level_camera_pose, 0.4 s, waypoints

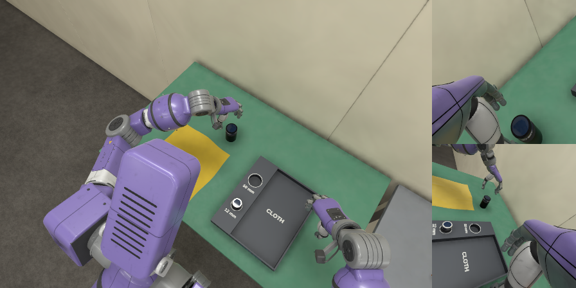R 266 799 170, 0 100 0, -12 0 99, 58, tips 15 10 124, 21 83 125, 4 83 125, -12 84 122. L 42 910 568, 3 100 2, -80 4 -60, 66, tips 15 -6 124, 21 -88 125, 3 -88 126, -12 -88 122. Base. Camera 1041, -1 89 46, 100 1 0
R566700292500600500488500599058t500500500i500500500m500500500r500500500 L510727392503600502420504440066t500500500i500500500m500500500r500500500 B500500500

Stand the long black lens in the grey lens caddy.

L513743391503600502420504440066i500499500
